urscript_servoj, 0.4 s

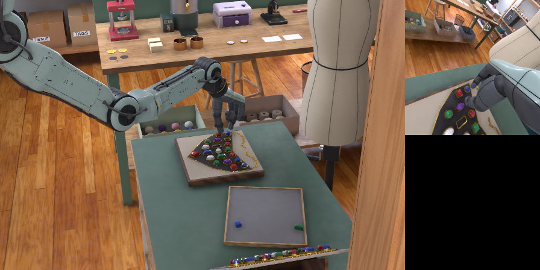R joints -22 39 58 1 -65 -3, 746 297 69, -8 -5 -100, 91 41 -10, 15, tips 19 35 149, 19 84 152, 8 53 90, -13 49 80. Torso joints 766. Camera 53 -1232 993, 32 81 -49, 92 -39 -3
servoj([-0.3898, 0.6799, 1.0062, 0.0143, -1.1360, -0.0454])
rq_move(223)
set_thumb([0.019, 0.035, 0.149])
set_index([0.019, 0.084, 0.152])
set_middle([0.008, 0.053, 0.090])
set_ring([-0.013, 0.049, 0.080])
set_torso([0.766])

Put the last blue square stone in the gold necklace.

servoj([-0.3681, 0.5784, 1.2122, 0.0748, -1.2521, -0.1517])
rq_move(228)
set_thumb([0.020, 0.035, 0.149])
set_index([0.020, 0.078, 0.150])
set_middle([0.008, 0.052, 0.089])
set_ring([-0.013, 0.049, 0.079])
